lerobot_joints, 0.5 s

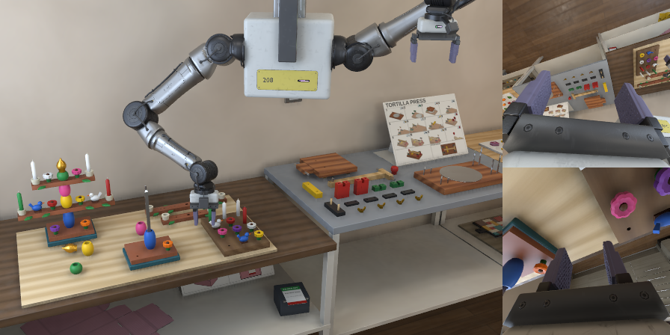R joints 17 54 -69 114 26 -65 58, 305 -261 117, 17 2 -99, -13 99 0, 47. L joints -9 124 23 106 126 -91 27, 405 414 718, 0 0 -100, 0 -100 0, 94. Torso joints 616. Base. Camera 1999 90 1037, -92 -10 -39, -11 99 0
{"right_j1.pos": 16.8, "right_j2.pos": 53.8, "right_j3.pos": -69.4, "right_j4.pos": 113.9, "right_j5.pos": 26.1, "right_j6.pos": -65.0, "right_j7.pos": 58.4, "right_grip.pos": 51, "left_j1.pos": -8.9, "left_j2.pos": 124.4, "left_j3.pos": 23.2, "left_j4.pos": 106.3, "left_j5.pos": 125.8, "left_j6.pos": -90.8, "left_j7.pos": 26.5, "left_grip.pos": 100, "t1.pos": 615.9, "forward.pos": 0.0, "left.pos": 0.0, "turn_left.pos": 0.0}

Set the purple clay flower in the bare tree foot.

{"right_j1.pos": 15.5, "right_j2.pos": 45.0, "right_j3.pos": -79.5, "right_j4.pos": 116.4, "right_j5.pos": 15.8, "right_j6.pos": -69.2, "right_j7.pos": 50.5, "right_grip.pos": 51, "left_j1.pos": -8.9, "left_j2.pos": 124.4, "left_j3.pos": 23.2, "left_j4.pos": 106.3, "left_j5.pos": 125.9, "left_j6.pos": -90.8, "left_j7.pos": 26.5, "left_grip.pos": 100, "t1.pos": 615.6, "forward.pos": 0.0, "left.pos": -0.1, "turn_left.pos": 0.0}
